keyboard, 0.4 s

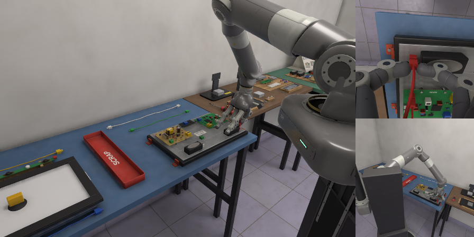R 316 590 1074, -5 100 -1, -76 -4 -64, 7, tips 0 -18 157, 30 126 156, 0 12 158, -30 126 155. Base. Camera 1447, 1 46 89, 100 -3 0

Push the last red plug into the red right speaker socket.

> a1 r1 w1 x7
